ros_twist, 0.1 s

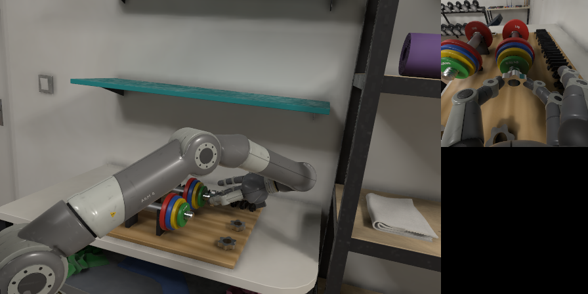R 652 -130 94, -10 90 -42, 99 7 -9, 36, tips 0 -32 175, 30 95 176, 0 27 178, -30 95 176. Base. Camera -299 -486 522, 91 34 -24, 37 -92 9

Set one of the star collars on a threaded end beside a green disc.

twist: {linear: {x: 0.001, y: -0.003, z: 0.000}, angular: {x: 0.00, y: 0.00, z: 0.00}}
gripper: {position: 0.040}
thumb: {thumb_x: 0.000, thumb_y: -0.021, thumb_z: 0.001}
index: {index_x: 0.000, index_y: 0.000, index_z: 0.000}
middle: {middle_x: 0.000, middle_y: 0.020, middle_z: 0.003}
ring: {ring_x: 0.000, ring_y: 0.000, ring_z: 0.000}
cmd_vel: {linear: {x: 0.000, y: 0.000}, angular: {z: -0.01}}
